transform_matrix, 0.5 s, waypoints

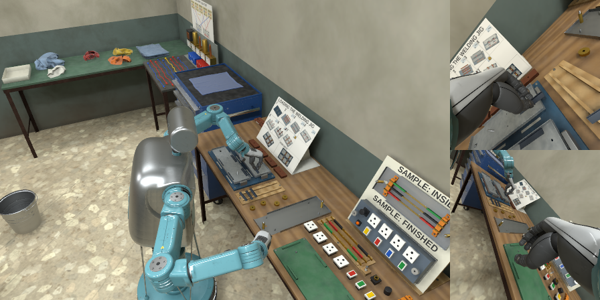R 391 -437 191, 15 21 -96, 55 79 26, 22, tips 15 29 124, 22 65 125, 4 65 125. L 512 176 87, 6 1 -100, -97 -25 -6, 0, tips 15 -39 124, 22 -51 125, 4 -52 126. Base. Camera 173 -1203 1198, 10 81 -57, 99 -15 -4
right matrix: -0.821 0.551 0.152 0.391 0.571 0.793 0.214 -0.437 -0.002 0.262 -0.965 0.191; gripper: 0.022; thumb: 0.015 0.029 0.124; index: 0.022 0.065 0.125; middle: 0.004 0.065 0.125
left matrix: 0.248 -0.967 0.057 0.512 -0.969 -0.248 0.013 0.176 0.001 -0.059 -0.998 0.087; gripper: 0.000; thumb: 0.015 -0.039 0.124; index: 0.022 -0.051 0.125; middle: 0.004 -0.052 0.126
base: 0.000 0.000 0.000

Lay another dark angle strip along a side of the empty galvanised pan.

right matrix: -0.821 0.551 0.152 0.391 0.571 0.793 0.213 -0.437 -0.003 0.261 -0.965 0.192; index: 0.022 0.066 0.125
left matrix: 0.251 -0.958 0.137 0.524 -0.968 -0.247 0.043 0.322 -0.007 -0.143 -0.990 0.081; thumb: 0.017 -0.052 0.119; index: 0.020 -0.045 0.122; middle: 0.004 -0.047 0.123
